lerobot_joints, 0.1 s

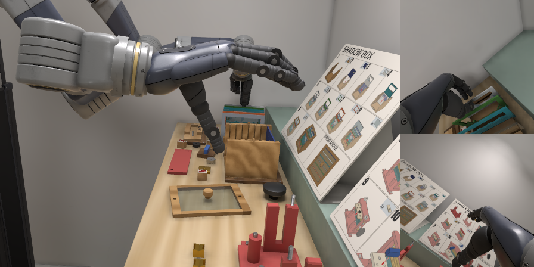R joints -4 34 73 96 48 -87 -75, 527 -403 293, 70 12 -71, 70 12 71, 96, tips 15 -12 123, 21 106 124, 4 106 125, -13 107 122, -28 104 102. L joints 22 43 -29 52 -24 -88 86, 580 415 116, 1 10 -99, -8 -99 -10, 12, tips 15 -34 125, 24 -60 126, 6 -60 126, -10 -40 66, -22 -39 59. Torso joints 721. Base. Camera 484 -836 406, -4 95 -31, 100 6 3
{"right_j1.pos": -4.4, "right_j2.pos": 33.6, "right_j3.pos": 72.9, "right_j4.pos": 96.2, "right_j5.pos": 48.0, "right_j6.pos": -87.0, "right_j7.pos": -74.8, "right_grip.pos": 100, "right_thumb_x.pos": 15.0, "right_thumb_y.pos": -12.1, "right_thumb_z.pos": 123.1, "right_index_x.pos": 21.1, "right_index_y.pos": 105.7, "right_index_z.pos": 124.2, "right_middle_x.pos": 4.0, "right_middle_y.pos": 106.3, "right_middle_z.pos": 125.3, "right_ring_x.pos": -12.5, "right_ring_y.pos": 106.7, "right_ring_z.pos": 121.6, "right_little_x.pos": -28.1, "right_little_y.pos": 104.4, "right_little_z.pos": 102.2, "left_j1.pos": 22.1, "left_j2.pos": 42.5, "left_j3.pos": -28.9, "left_j4.pos": 52.1, "left_j5.pos": -23.9, "left_j6.pos": -87.8, "left_j7.pos": 86.3, "left_grip.pos": 12, "left_thumb_x.pos": 15.0, "left_thumb_y.pos": -33.7, "left_thumb_z.pos": 124.8, "left_index_x.pos": 23.9, "left_index_y.pos": -60.5, "left_index_z.pos": 125.6, "left_middle_x.pos": 6.2, "left_middle_y.pos": -60.1, "left_middle_z.pos": 125.8, "left_ring_x.pos": -9.9, "left_ring_y.pos": -40.2, "left_ring_z.pos": 65.7, "left_little_x.pos": -21.5, "left_little_y.pos": -38.8, "left_little_z.pos": 59.3, "t1.pos": 721.0, "forward.pos": 0.0, "left.pos": 0.0, "turn_left.pos": 0.0}

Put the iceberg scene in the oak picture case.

{"right_j1.pos": -4.3, "right_j2.pos": 33.6, "right_j3.pos": 72.9, "right_j4.pos": 96.2, "right_j5.pos": 48.0, "right_j6.pos": -87.0, "right_j7.pos": -74.8, "right_grip.pos": 100, "right_thumb_x.pos": 14.9, "right_thumb_y.pos": -12.0, "right_thumb_z.pos": 123.1, "right_index_x.pos": 21.1, "right_index_y.pos": 105.6, "right_index_z.pos": 124.3, "right_middle_x.pos": 3.9, "right_middle_y.pos": 106.3, "right_middle_z.pos": 125.3, "right_ring_x.pos": -12.6, "right_ring_y.pos": 106.7, "right_ring_z.pos": 121.6, "right_little_x.pos": -28.2, "right_little_y.pos": 104.3, "right_little_z.pos": 102.2, "left_j1.pos": 21.9, "left_j2.pos": 42.3, "left_j3.pos": -28.8, "left_j4.pos": 50.9, "left_j5.pos": -24.0, "left_j6.pos": -86.6, "left_j7.pos": 87.2, "left_grip.pos": 12, "left_thumb_x.pos": 15.1, "left_thumb_y.pos": -33.5, "left_thumb_z.pos": 124.8, "left_index_x.pos": 23.8, "left_index_y.pos": -60.5, "left_index_z.pos": 125.5, "left_middle_x.pos": 6.2, "left_middle_y.pos": -60.2, "left_middle_z.pos": 125.8, "left_ring_x.pos": -9.9, "left_ring_y.pos": -40.2, "left_ring_z.pos": 65.8, "left_little_x.pos": -21.3, "left_little_y.pos": -38.8, "left_little_z.pos": 59.3, "t1.pos": 721.0, "forward.pos": -0.1, "left.pos": 0.0, "turn_left.pos": 0.0}
